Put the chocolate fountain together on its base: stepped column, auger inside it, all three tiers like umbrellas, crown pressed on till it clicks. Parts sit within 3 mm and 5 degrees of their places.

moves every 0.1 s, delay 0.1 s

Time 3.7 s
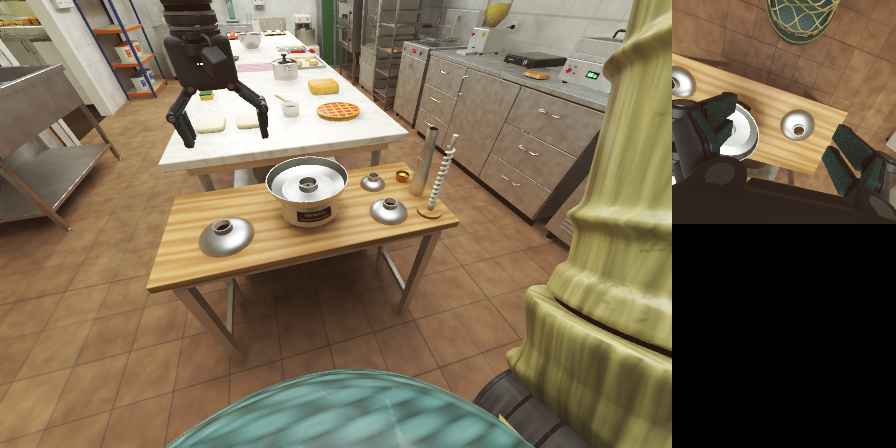C544 R453549355500600500404500470112e566470322

hold
B500500496
B500500484
B500500469
R502499500 B500500455
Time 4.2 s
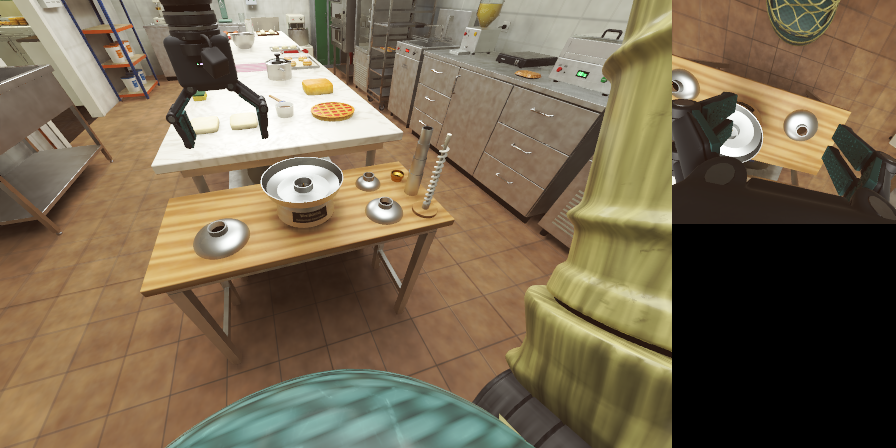C544 R453549355501600500404501470112e565469322

B500500443
R501500500 B500500435
R501500500 B500500431
B500500430
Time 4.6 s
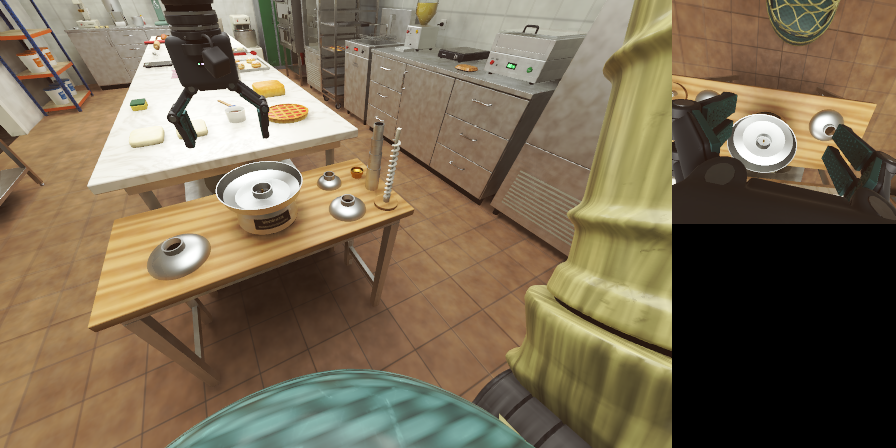C544 R454549356500600500404500471112e564470323

B500500433
B500500440
B500500450
B500500461
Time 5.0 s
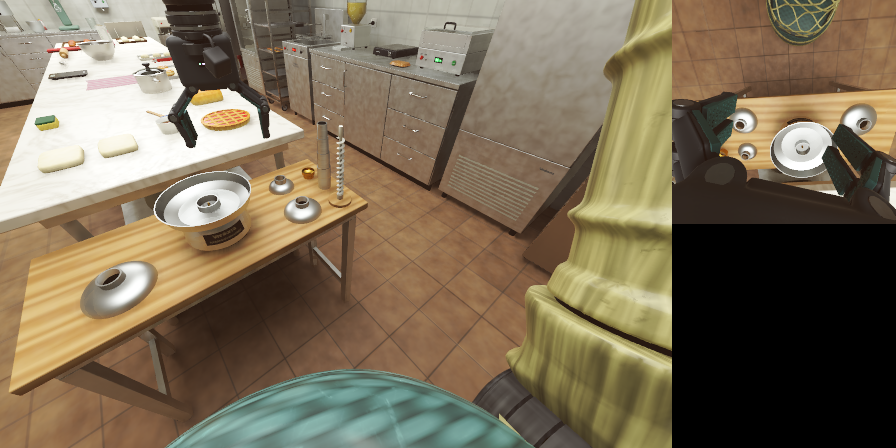C544 R454549356500600500404500470112e565470323

R499500499 B500500477
R498500499
R497500499
hold
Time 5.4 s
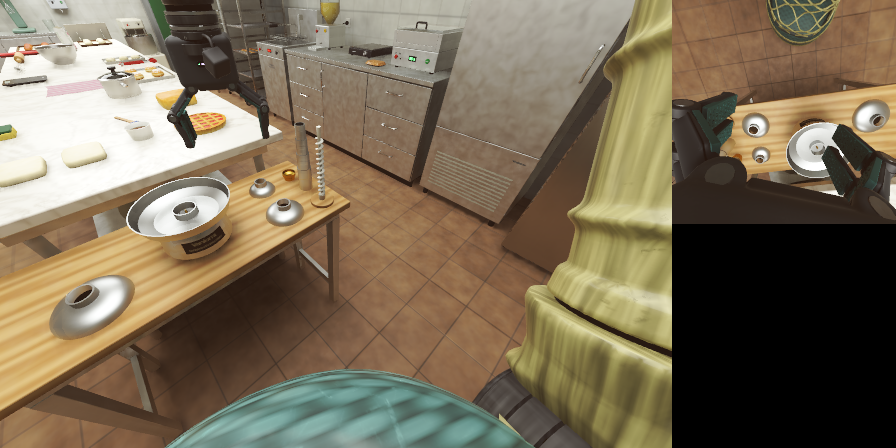C544 R453549355500600500404500470112e567470322

hold
hold
hold
hold
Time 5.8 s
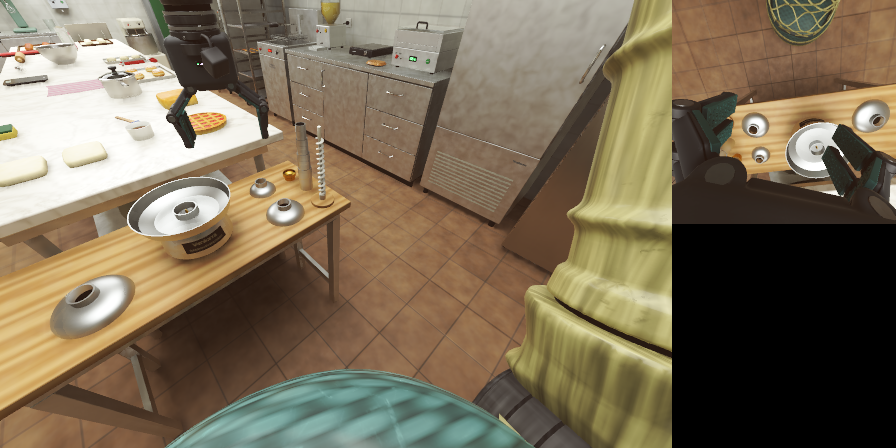C544 R453549355500600500404500470112e566469322

R500498500
R500495500e500495500
R500491499e500490500
R499487499e500486500
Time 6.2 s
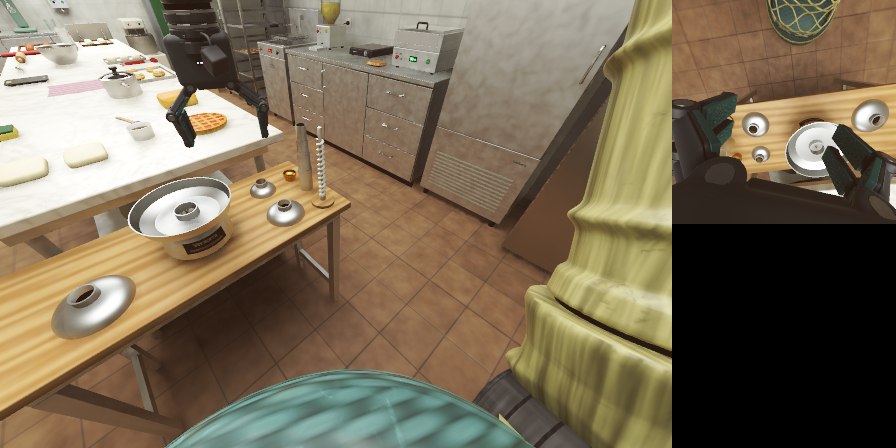C544 R453548355500600500404500470112e566470321

R500483500e500483500
R500479500e500480500
R500475500e500479499
R499475499e500479498
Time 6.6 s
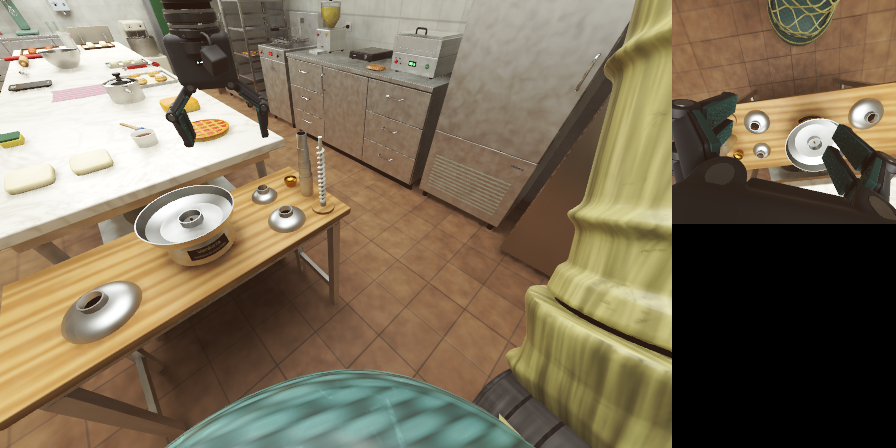C544 R453548355500600500404500470112e567470321

R500478499e500480499
R500480500e500480500
R500481500e500480500
R500480500e500480500
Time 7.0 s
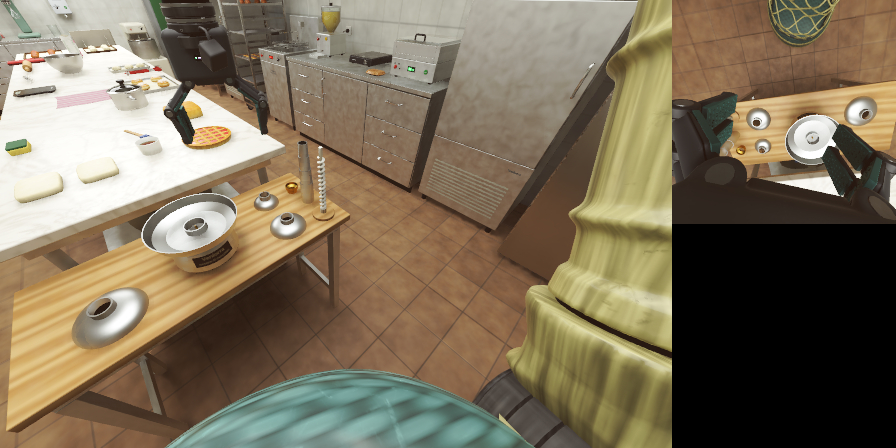C544 R453547355500600500404500470112e567470321

R500480500e500480500
R499479500e500480500
R499480500e500480500
R500481499e500480501
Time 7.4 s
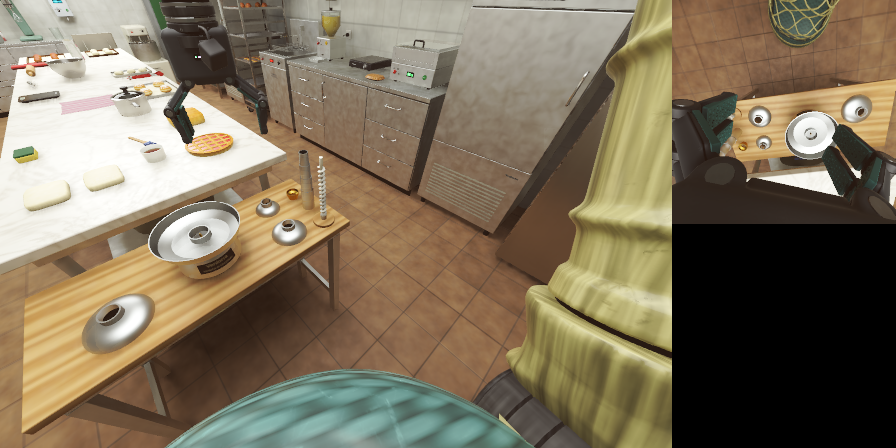C544 R453547355500600500404500470112e567470321

R500480499e500479500
R500480500e500479500
R500479500e500479500
R500478500e500479500
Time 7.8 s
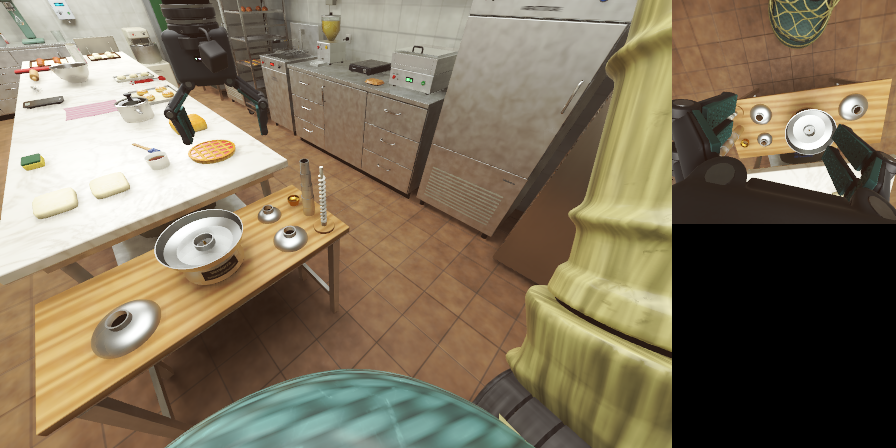C544 R453547355500600500404500470112e567470321

R500479500e500479500
R499479499e500479500
R499479499e500480500
R500481500e500480500
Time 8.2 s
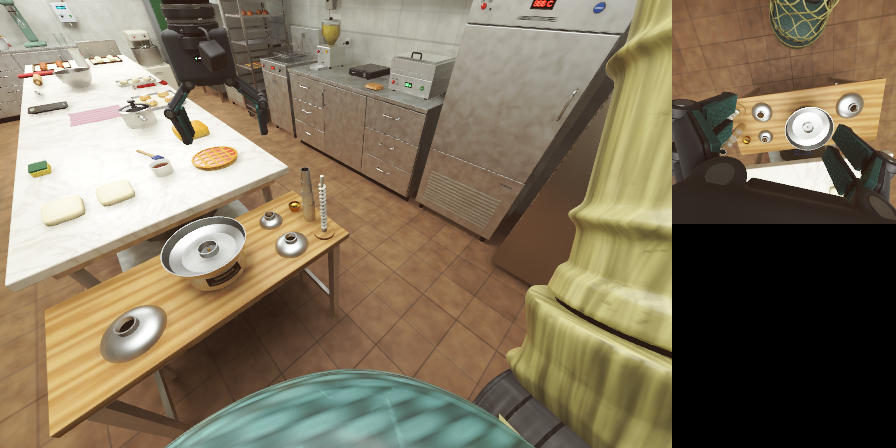C544 R453547355500600500404500470112e567470321

R500480500e500480500
R500479500e500480500
R500480500e500480500
R500481500e500480500
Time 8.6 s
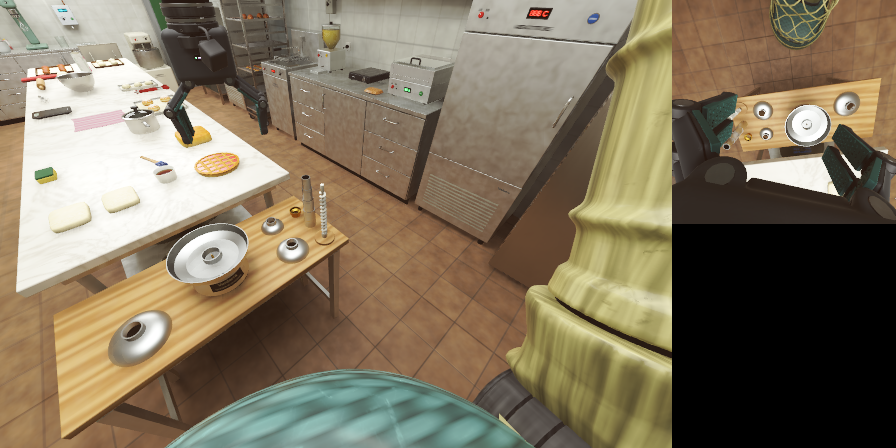C544 R453547355500600500404500470112e567470321

R499480500e500480500
R499480499e500480500
R500481499e500480500
R500482500e500480501
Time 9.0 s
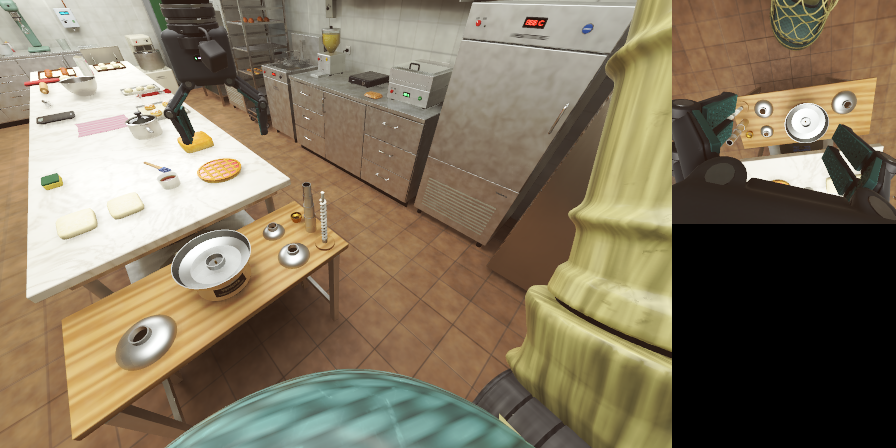C544 R453547355500600500404500470112e566470321

R500486500e500482502
R500490500e500487502
hold
hold
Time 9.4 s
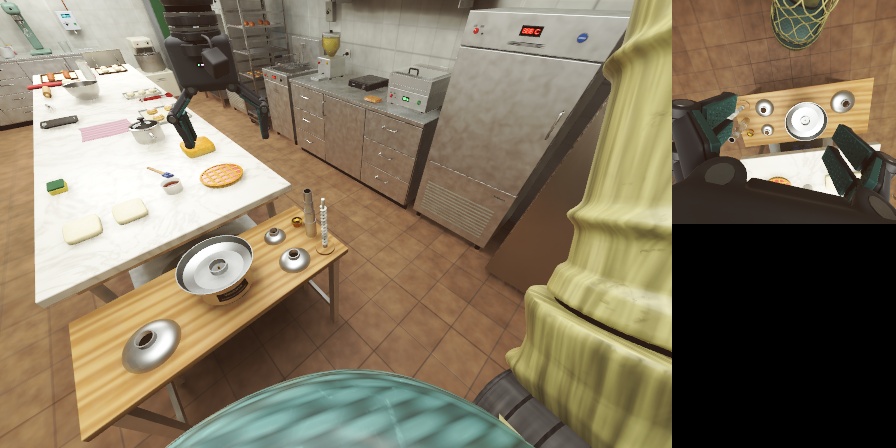C544 R453549355500600500404500470112e567470322

hold
hold
hold
R499505508495503501500
R499512518490507503500
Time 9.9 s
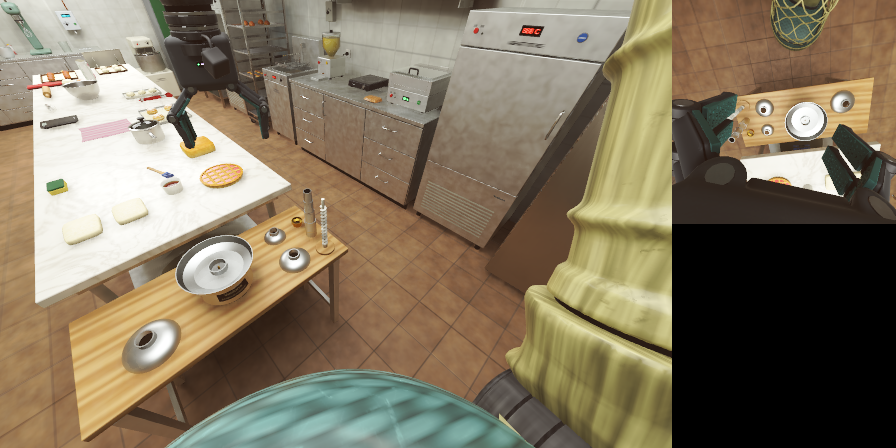C544 R453549355500600500404500470112e567470322

R501521530484511505500
R504527538480514506500e508535542
R508531544479516506500e512542545
R512533548479517507500e516545543
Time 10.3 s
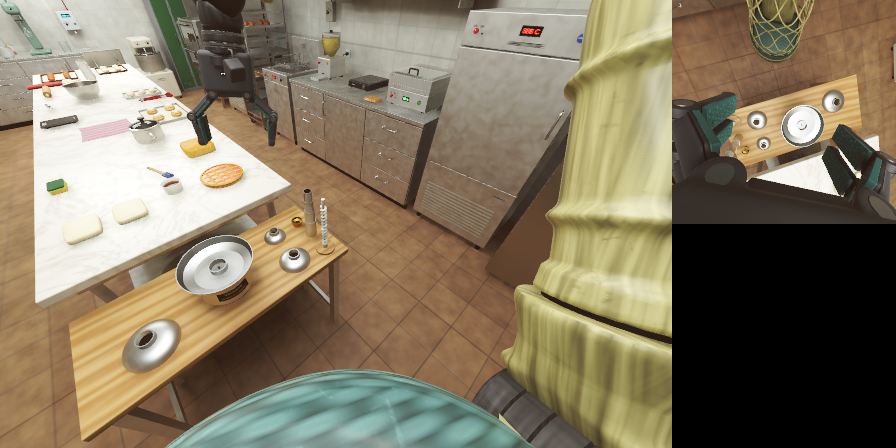C544 R454557367492597478401489487112e568480335

R516534548480517507500e519545538
R520534547482517506500e521544533
R523534546484516506500e521543528
R524533545485515506500e521542524
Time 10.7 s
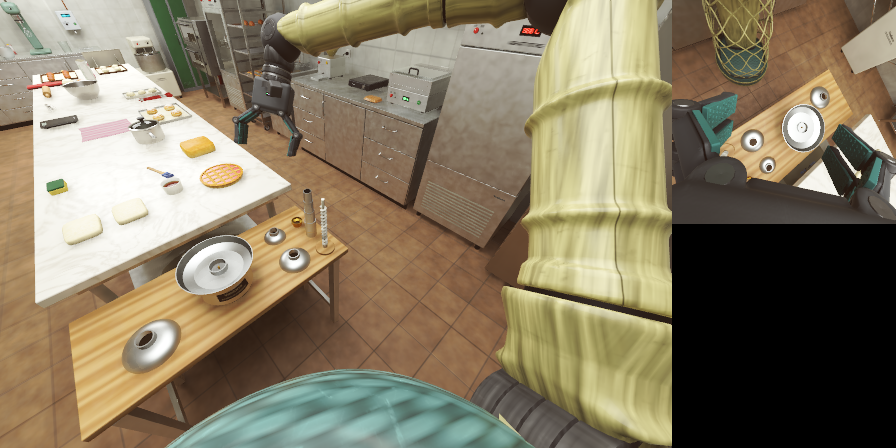C544 R461572388474585455404480517112e576500352

R526533544487515505500e520540520
R528534543488515504500e520539517
R529533541489514504500
R529534541489514504500
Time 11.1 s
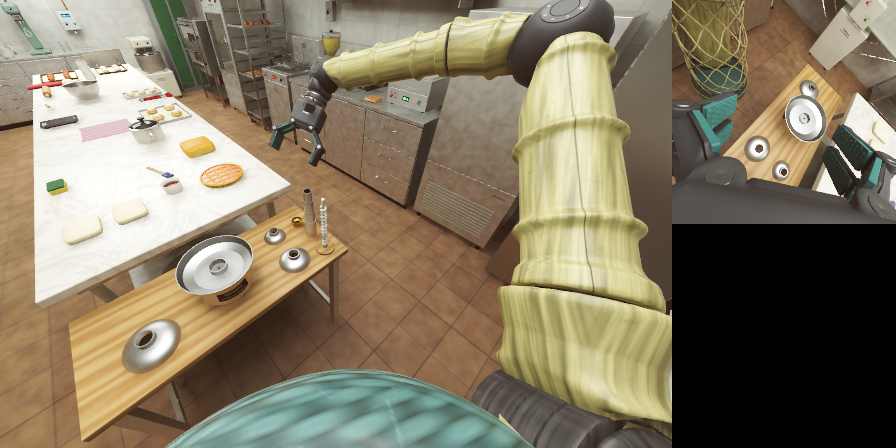C544 R472586408456572446412479543112e585518361

R529535541490514504500
R529537540491514504500
R529537539491514504500
R528539538491515503500e511540510
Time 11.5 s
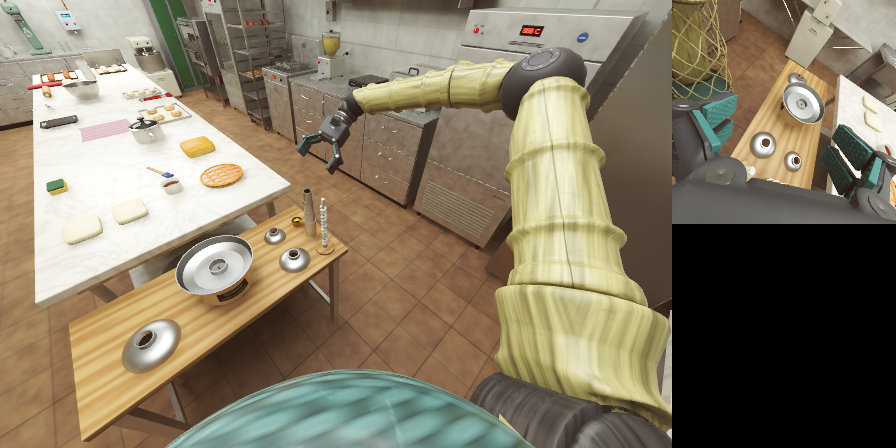C544 R486602426441560446425483563112e591533366

R525542538492515503500
R521545536493515503500
R515546534493516503500
R510548532493517502500
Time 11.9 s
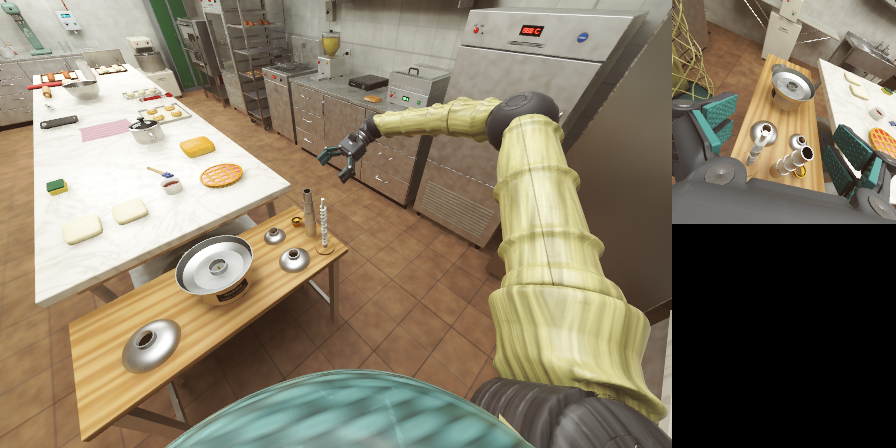C544 R497620443427549453441489580112e593551370

R503550529494517502500
R496548524495516502500
R491541517496514501500e499530502
R489532511497512501500e499523502
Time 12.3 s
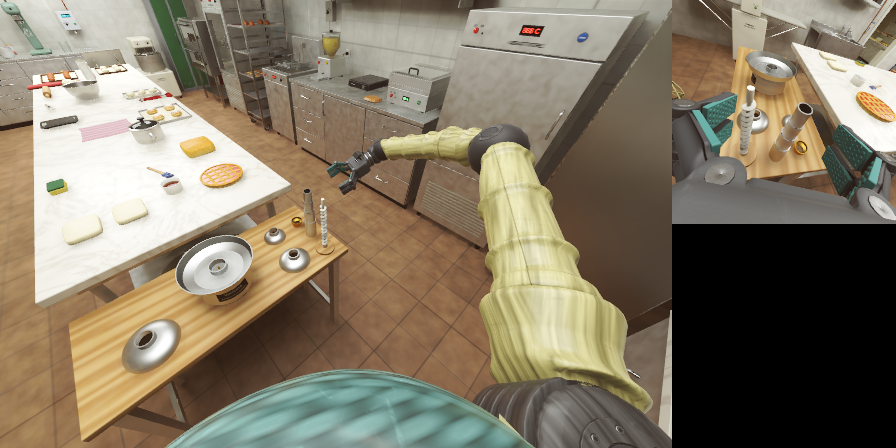C544 R500642456415542468463497593112e591567374

R490523507499509501500e498514501
R491517504500506500500e497510502
R494507502e499503500
Re501501500
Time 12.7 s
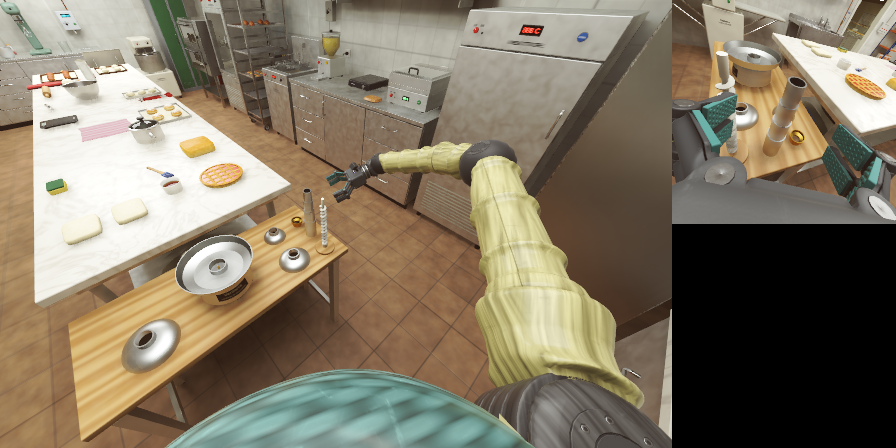C544 R497654460411540478476500597112e590575375

R499499499
hold
hold
hold
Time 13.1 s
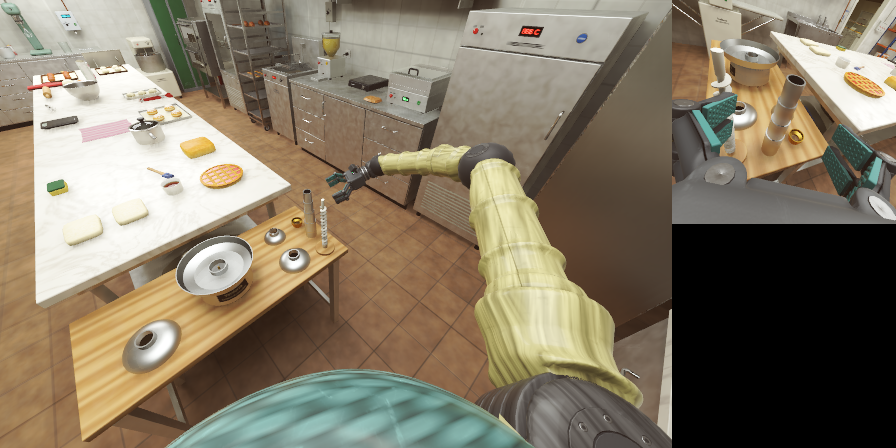C544 R496655461411541478476500597112e590576375

R499499499
hold
R499499499
R499499499
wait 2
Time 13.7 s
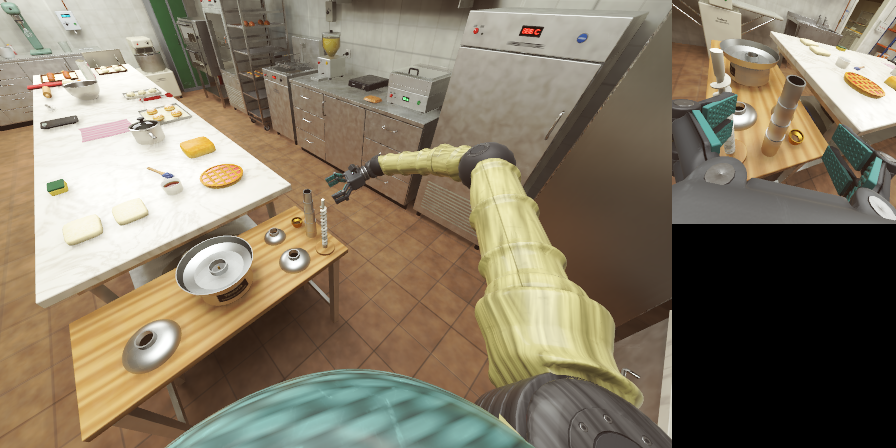C544 R496655460411541478476500597112e590576375

R490500498501500496468
R478501496502500492500
R468502494503500489500
R464502493503501487500
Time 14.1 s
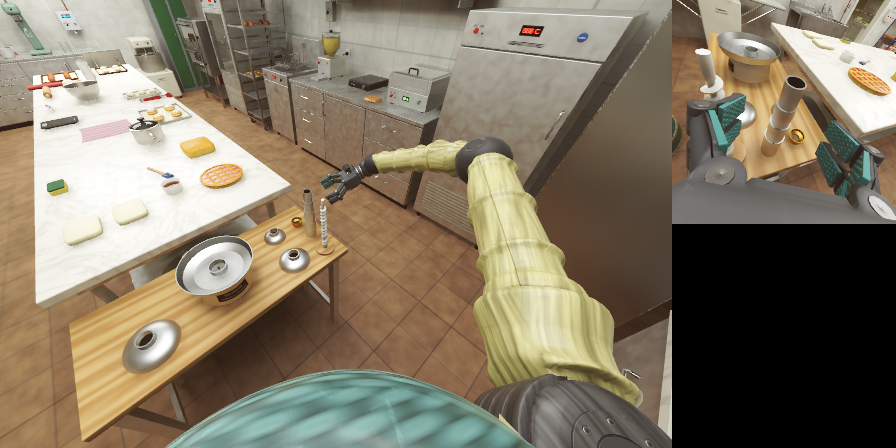C544 R490655459415548479476500597087e587573375

R469501494502501489500
R475501495502500492500
R478501495
R478500495
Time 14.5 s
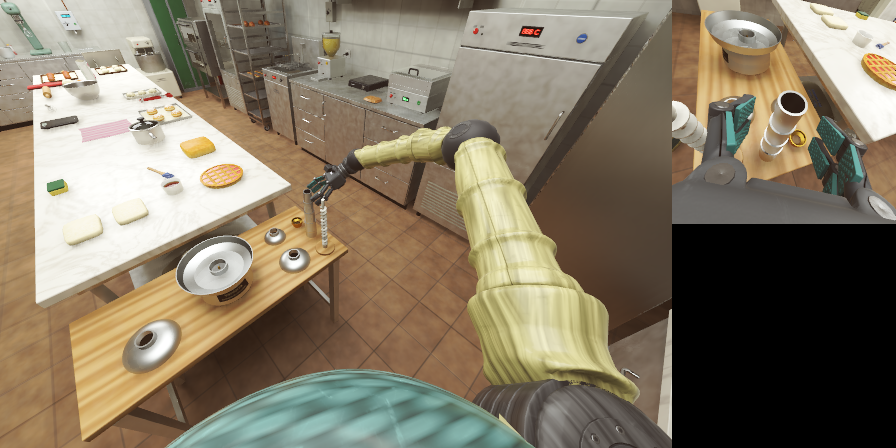C544 R477656457422560481477500597080e577564377

R482499496
R489499497
R495499498
hold
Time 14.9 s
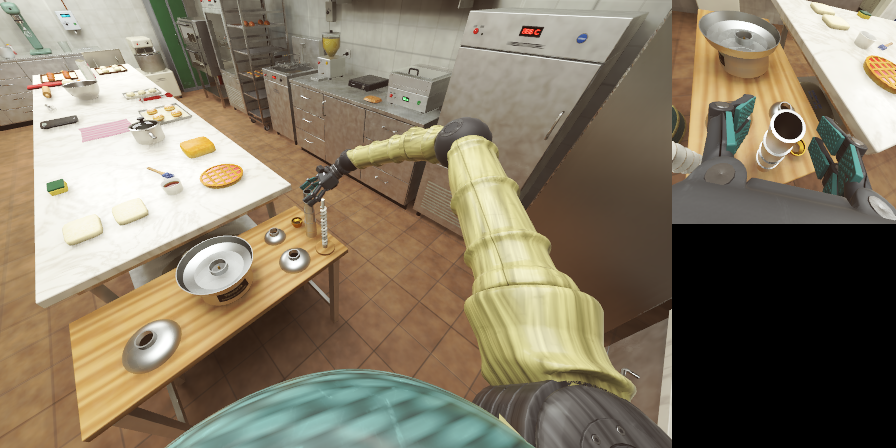C544 R471656456422560481477500597080e573563378

R500499500
R500499500500500500460
R500499500500500500460
R500500500500500500460
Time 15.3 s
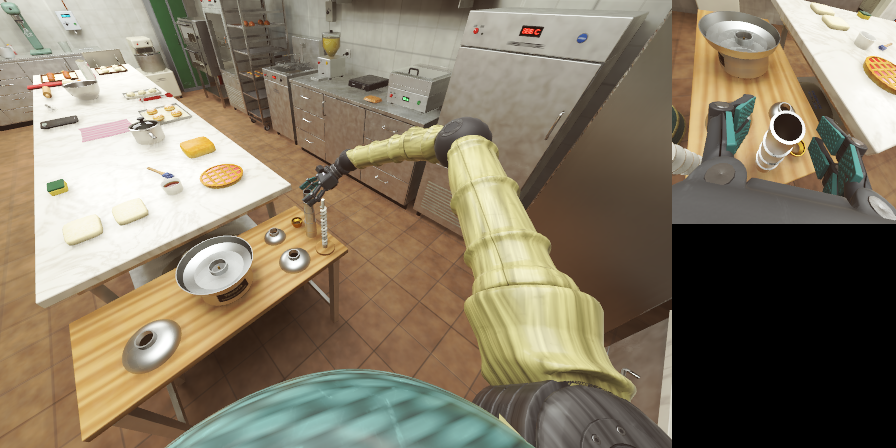C544 R471656456422560481477500597077e573563378

R499500499500500500460
R499500499500500500460
R500499500500500500460
hold
